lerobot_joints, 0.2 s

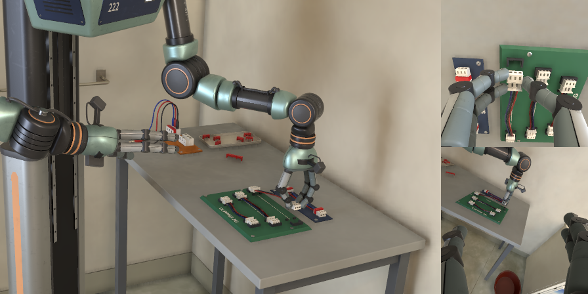R joints -59 43 132 -62 30 136, 247 -134 279, 47 83 -29, 84 -32 45, 126, tips 0 -75 146, 12 74 147, -12 74 147. L joints 4 3 86 3 -90 54, 436 256 62, -1 0 -100, -59 -81 1, 16, tips 0 18 146, 12 -15 146, -12 -16 146. Torso joints 874. Base. Camera 859 -1186 736, -38 86 -34, 90 42 6
{"right_j1.pos": -58.6, "right_j2.pos": 42.6, "right_j3.pos": 131.5, "right_j4.pos": -62.1, "right_j5.pos": 30.0, "right_j6.pos": 135.8, "right_grip.pos": 100, "right_thumb_x.pos": 0.0, "right_thumb_y.pos": -74.9, "right_thumb_z.pos": 145.6, "right_index_x.pos": 11.5, "right_index_y.pos": 73.6, "right_index_z.pos": 146.7, "right_middle_x.pos": -11.5, "right_middle_y.pos": 73.6, "right_middle_z.pos": 146.7, "left_j1.pos": 3.8, "left_j2.pos": 3.1, "left_j3.pos": 86.4, "left_j4.pos": 3.3, "left_j5.pos": -90.5, "left_j6.pos": 53.6, "left_grip.pos": 13, "left_thumb_x.pos": 0.0, "left_thumb_y.pos": 17.7, "left_thumb_z.pos": 145.7, "left_index_x.pos": 11.5, "left_index_y.pos": -15.0, "left_index_z.pos": 145.9, "left_middle_x.pos": -11.5, "left_middle_y.pos": -16.1, "left_middle_z.pos": 146.3, "t1.pos": 873.6, "forward.pos": 0.0, "left.pos": 0.0, "turn_left.pos": 0.0}

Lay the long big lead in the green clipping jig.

{"right_j1.pos": -58.6, "right_j2.pos": 42.6, "right_j3.pos": 131.5, "right_j4.pos": -62.1, "right_j5.pos": 30.0, "right_j6.pos": 135.8, "right_grip.pos": 100, "right_thumb_x.pos": 0.0, "right_thumb_y.pos": -74.9, "right_thumb_z.pos": 145.6, "right_index_x.pos": 11.5, "right_index_y.pos": 73.6, "right_index_z.pos": 146.8, "right_middle_x.pos": -11.5, "right_middle_y.pos": 73.6, "right_middle_z.pos": 146.8, "left_j1.pos": 4.4, "left_j2.pos": 2.7, "left_j3.pos": 82.9, "left_j4.pos": 2.8, "left_j5.pos": -87.5, "left_j6.pos": 53.4, "left_grip.pos": 1, "left_thumb_x.pos": 0.0, "left_thumb_y.pos": 3.1, "left_thumb_z.pos": 140.2, "left_index_x.pos": 11.5, "left_index_y.pos": -3.6, "left_index_z.pos": 141.4, "left_middle_x.pos": -11.5, "left_middle_y.pos": -4.2, "left_middle_z.pos": 142.1, "t1.pos": 873.6, "forward.pos": -0.1, "left.pos": -0.1, "turn_left.pos": 0.0}
